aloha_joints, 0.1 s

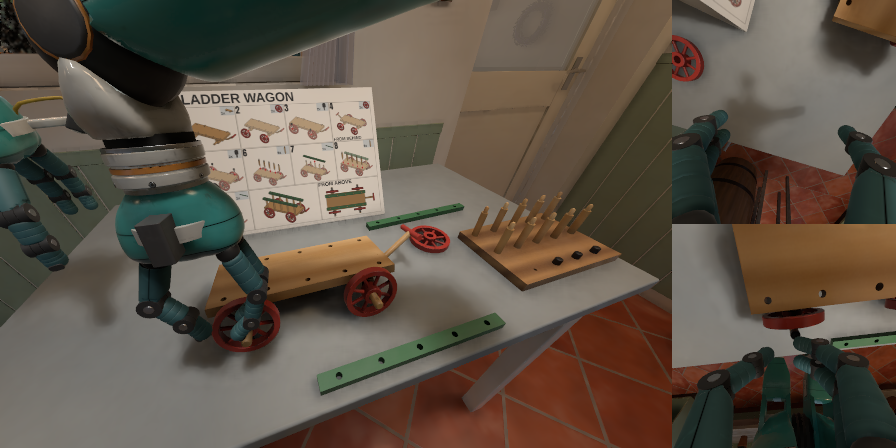R joints 94 11 -89 80 -83 77 -14, 332 108 831, -19 -5 -98, 18 -98 1, 20, tips 0 -19 146, 12 18 146, -12 18 146. L joints 71 77 -70 104 -92 77 -104, 444 326 882, 1 0 -100, -85 -53 0, 122, tips 0 70 145, 12 -69 147, -12 -69 147. Torso joints 479. Base. Head -3 36. Camera 196 -4 1050, 81 -4 -58, -5 -100 0
[1.239, 1.338, -1.227, 1.820, -1.610, 1.336, -1.822, 0.96, 0.000, 0.070, 0.145, 0.012, -0.069, 0.147, -0.012, -0.069, 0.147, 1.649, 0.184, -1.558, 1.401, -1.446, 1.336, -0.242, 0.16, 0.000, -0.019, 0.146, 0.012, 0.018, 0.146, -0.012, 0.018, 0.146, 0.479, 0.000, 0.000, 0.000, -0.051, 0.620]

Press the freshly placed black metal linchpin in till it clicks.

[1.239, 1.338, -1.227, 1.820, -1.610, 1.336, -1.822, 0.96, 0.000, 0.069, 0.145, 0.012, -0.069, 0.147, -0.012, -0.069, 0.147, 1.644, 0.174, -1.562, 1.390, -1.450, 1.332, -0.242, 0.16, 0.000, -0.020, 0.146, 0.012, 0.018, 0.146, -0.012, 0.018, 0.147, 0.479, 0.000, 0.000, -0.001, -0.053, 0.619]
